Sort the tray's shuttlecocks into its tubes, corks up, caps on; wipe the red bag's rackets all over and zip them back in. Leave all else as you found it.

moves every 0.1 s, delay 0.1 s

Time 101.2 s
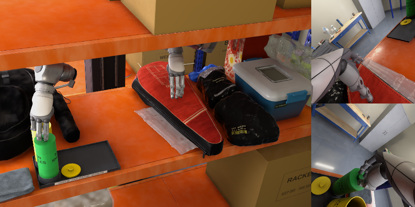C534 R413716517486599496503496400012t516535635i526565636m506562635r489547560e381682625 L529721613500600500485500599104t509510633i525388635m506387635r489387631e575703705

Rt501510497i499495498m500496498
Rt500501500i500500501m500499500
Rt500499500i500501500m500501500
hold
Rt500500499i500501500m500501500
Rt500499500i500502500m500502500
Rt499496500i500505500m500506500r500500501
Rt499492500i500509500m500513500r500498505
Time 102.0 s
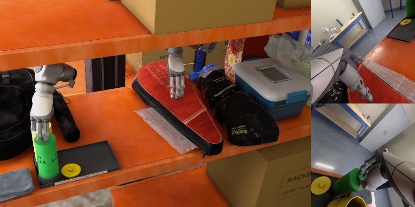C534 R413717517486599496503496400016t516533634i526567636m506563636r489547560e381682625 L529721613500600500485500599104t509510633i525388635m506387635r489387631e575703705

Rt498489499i500513499m500513500r500499505
Rt498488499i499513499r500499506
Rt498490499r500499505
Rt499493500i499504500r500498505
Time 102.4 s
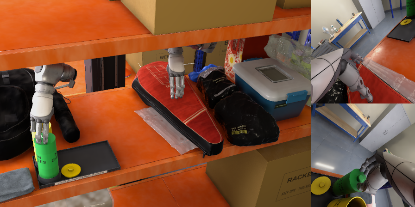C534 R413717517486599496503496400038t514524634i526579635m506577635r489546566e381682625 L529721613500600500485500599104t509510633i525388635m506387635r489387631e575703705

Ri500497500m501500500
Rt500499501i500495501r500499502
R500493502i500500501
R501483503t501504501i500499501
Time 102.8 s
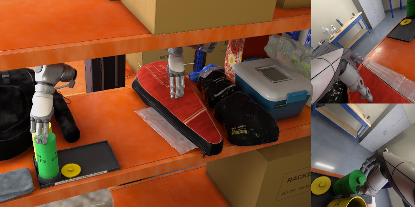C534 R413717517486599496503496400045t513518634i525580635m507578635r489543571e381682625 L529721613500600500485500599104t509510633i525388635m506387635r489387631e575703705

R509479506t501505500i500498500
R520484512500501499500t500503500m500499500
R533491517500500498500t501508499i500494499m499496499r500500499e508496498
R542496521499500497500t500502500i500499500m499500500r500500501
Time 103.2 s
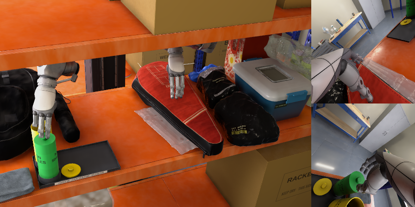C534 R417711519487599496503496400040t514522634i525579636m507578635r489543571e383680625 L529721613500600500485500599104t509510633i525388635m506387635r489387631e575703705

R541504521499500497500m500501500
R534514518i500502500r500500501
R521527511500500498500
R509540505
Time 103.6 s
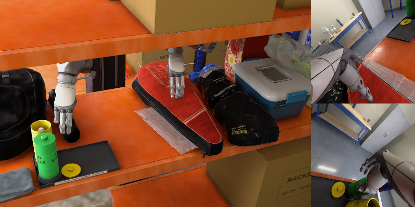C534 R434713526490599494503495400037t514524634i525577636m507577635r489543572e384681624 L529721613500600500485500599104t509510633i525388635m506387635r489387631e575703705

R500549502
R497552501
R495550500e500523501
R493548499e501521501
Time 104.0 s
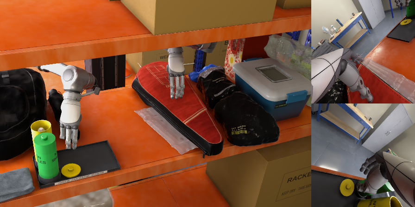C534 R435732526491599494503495400038t514524634i525578635m507577635r489543572e382691625 L528721613500600500485500599104t509510633i525388635m506387635r489387631e575703705

R492540499e502518500
R492530499
R494517499
R497506500
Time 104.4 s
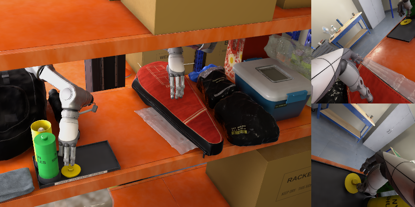C534 R432750525491599495503495400038t514524634i525578635m507577635r489543572e381698625 L529721613500600500485500599104t509510633i525388635m506387635r489387631e575703705

hold
hold
hold
Re505499498
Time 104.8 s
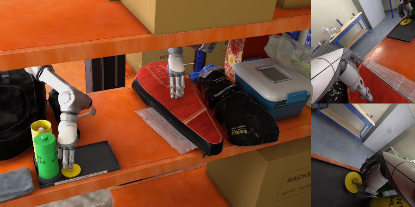C534 R431752525491599494503495400038t514524634i525578635m507577635r489543572e381699626 L529721613500600500485500599104t509510633i525388635m506387635r489387631e575703705

Re504491498
Re505484496
Re505484497
hold
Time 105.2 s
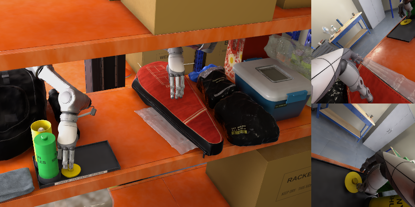C534 R431752525491599494503495400038t514524634i525578635m507577635r489543572e381695625 L529721613500600500485500599104t509510633i525388635m506387635r489387631e575703705

hold
hold
hold
hold
R500509502t501504500i500497500m500497500
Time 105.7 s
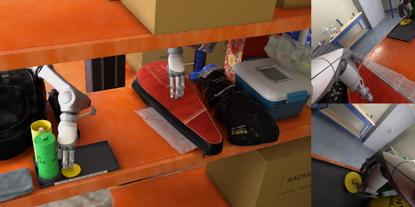C534 R431752525491599494503495400038t514524634i525578635m507577635r489543572e381692625 L529721613500600500485500599104t509510633i525388635m506387635r489387631e575703705

R500519502t501505500i500495500m500495500
R501523502t501505500i500495500m500495500
R501520502t501504500i500495500m500495500
R501511503t501504500i500495500m500495500
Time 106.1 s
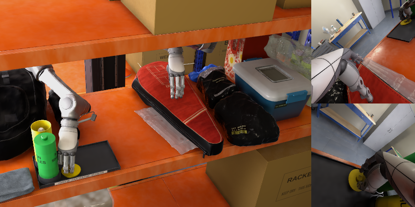C534 R432760525491599495503495400028t515529634i525573635m507572635r489543572e382696625 L529721613500600500485500599104t509510633i525388635m506387635r489387631e575703705

R500506503i500495500m500495500
Rt500503500i500495500m500495500
Rt500503500i500495500m500495500
Ri500500499m500495500
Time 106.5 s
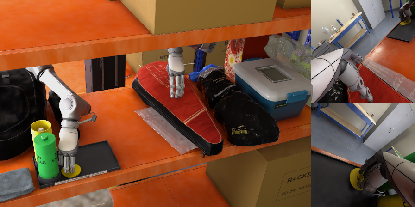C534 R432760525492599495503495400020t515531634i526568636m507566635r489543572e382697625 L529721613500600500485500599104t509510633i525388635m506387635r489387631e575703705

Rt501504500i500501499m500500499
Rt501505500i500501500
R500504501t501505500i500501500m500500499
R500495501t501506500m500500501e502496499
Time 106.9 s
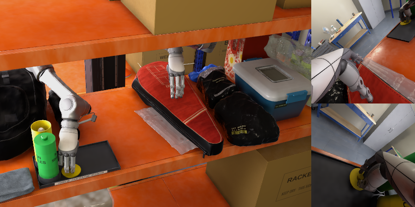C534 R432760525492600495503495400019t516532634i526569635m507566635r489543572e382697625 L529721613500600500485500599104t509510633i525388635m506387635r489387631e575703705

R500484501t501506500e501490498
R501468501t500502500m500499500
R501455504t500506498i499496499m500495497r500500499
R502445504t501512496i499492498m499492496r500500497
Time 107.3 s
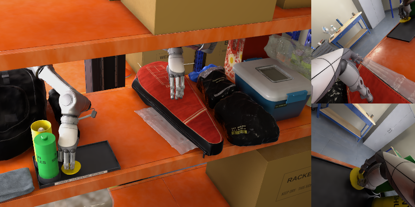C534 R432752525492599495503495400017t516536635i526570635m507567636r489543572e381693625 L529722612500600500485500599104t509510633i525388635m506387635r489387631e575703705

R502443504t501517494i499491498m499491496
R503441502t501516494r500500497e506474499
R503442502t501516494i498491497r500500497
R501445503t501515495i498489497m500495498r500500497
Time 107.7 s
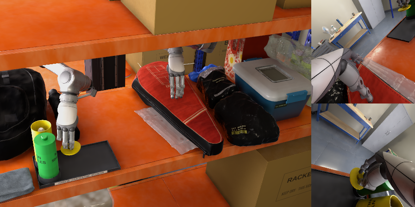C534 R433728525492599494503494400012t517538634i526569636m506563634r489543568e380683625 L529721613500600500485500599104t509510633i525388635m506387635r489387631e575703705

R496453505t501515495r500500497
R484469508t500515495r500500497
R472485512t500515495r500501497
R464497514t500515495r500501497
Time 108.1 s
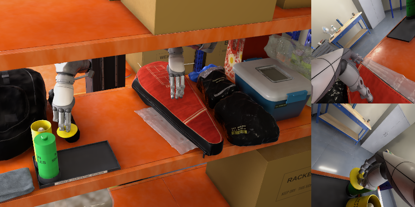C534 R429712528491599494503494400012t517538634i526568636m506563634r489543564e379674627 L529721613500600500485500599104t509510633i525388635m506387635r489387631e575703705

R462501514t500515495
R463502515t500515495r500501498
R465501515t500515495
R468501513t500515495r500502499
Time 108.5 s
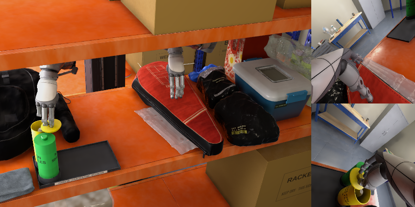C534 R413713534491599494503494400012t517538634i526568636m506563634r489545561e365672634 L528721613500600500485500599104t509510633i525388635m506387635r489387631e575703705

R474501510t500515495
R486500506t500515495m500496499
Rt500515495
R501499502t500515495i498489496
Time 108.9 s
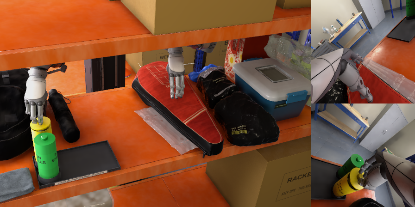C534 R404714537492599494503494400011t517538634i526568636m506563634r489546561e357671640 L528721613500600500485500599104t509510633i525388635m506387635r489387631e575703705

Rt500515495
R500499502500500501500t499515495i498488496
R502500503499500506500t499516495e508500495
R504502504498500510500t499516495
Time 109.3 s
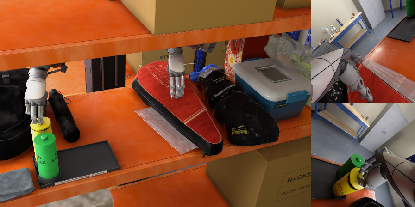C534 R404714537490599494503495400011t516538634i526568635m506562634r489546561e357671640 L529721613500600500485500599104t509510633i525388635m506387635r489387631e575703705

R504505504498500508500t499516495
R501509503t499516495
R499511502500500501500t499516495
R499511502t499516495
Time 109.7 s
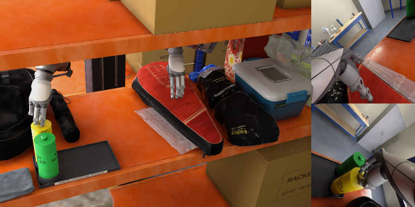C534 R405716538481598492503493400011t516538634i527568635m506562634r489546561e358671639 L529721613500600500485500599104t509510633i525388635m506387635r489387631e575703705

R500515501t499516494
R500520500t502517494i498491498m500494498
R500524500t501517494
R500527500t501516495
